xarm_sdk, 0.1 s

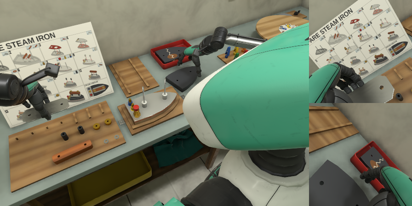R 565 -345 48, 0 -1 -100, 100 6 0, 96, tips 15 -12 123, 24 106 124, 7 106 125, -10 40 66, -21 39 59. L 580 250 200, -2 -9 -100, -98 20 0, 47, tips 14 -16 124, 21 -78 126, 4 -78 125, -13 -78 122, -28 -75 109. Base. Camera 73 240 655, 53 -40 -75, -63 -78 -2
right.set_servo_cartesian([565.0, -344.6, 48.2, 180.0, 0.5, 93.2])
right.set_gripper_position(850)
right.move_thumb(14.7, -12.2, 122.8)
right.move_index(23.7, 106.1, 124.1)
right.move_middle(6.7, 105.9, 125.2)
right.move_ring(-9.6, 40.3, 66.0)
right.move_little(-21.2, 38.9, 59.5)
left.set_servo_cartesian([580.0, 250.0, 200.3, 179.8, -5.0, -101.3])
left.set_gripper_position(417)
left.move_thumb(14.3, -15.9, 124.4)
left.move_index(20.7, -77.8, 125.7)
left.move_middle(4.5, -78.2, 125.4)
left.move_ring(-12.8, -78.4, 121.7)
left.move_little(-27.7, -74.9, 109.1)
base.move(0.0, 0.0, 0.0)

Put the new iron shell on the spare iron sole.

right.set_servo_cartesian([564.7, -346.0, 35.7, 180.0, 0.5, 93.2])
right.move_thumb(14.8, -12.4, 122.8)
right.move_index(23.6, 106.2, 124.0)
right.move_middle(6.6, 105.1, 125.6)
right.move_ring(-9.6, 40.2, 65.4)
right.move_little(-20.6, 39.0, 58.7)
left.set_servo_cartesian([579.9, 250.0, 201.0, 179.9, -5.0, -101.3])
left.set_gripper_position(285)
left.move_thumb(14.3, -33.8, 121.5)
left.move_index(20.2, -66.9, 123.8)
left.move_middle(4.3, -74.1, 123.9)
left.move_ring(-12.6, -76.1, 121.4)
left.move_little(-27.6, -74.7, 109.1)
